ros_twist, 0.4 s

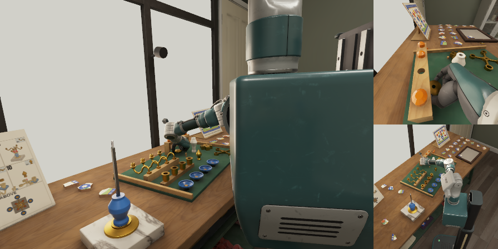R 388 -796 26, 39 -42 -82, -73 -69 0, 26, tips 16 19 124, 15 74 125, 6 44 63, -10 41 57, -22 41 52. Base. Camera 122 326 399, 18 -97 -19, -98 -17 -4

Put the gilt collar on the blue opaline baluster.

twist: {linear: {x: -0.001, y: 0.002, z: 0.000}, angular: {x: 0.00, y: 0.00, z: 0.00}}
gripper: {position: 0.029}
thumb: {thumb_x: -0.003, thumb_y: -0.047, thumb_z: 0.009}
index: {index_x: -0.005, index_y: 0.049, index_z: 0.010}
middle: {middle_x: 0.000, middle_y: 0.000, middle_z: 0.000}
ring: {ring_x: 0.000, ring_y: 0.000, ring_z: 0.000}
little: {little_x: 0.000, little_y: 0.000, little_z: 0.000}
cmd_vel: {linear: {x: 0.000, y: 0.000}, angular: {z: 0.000}}
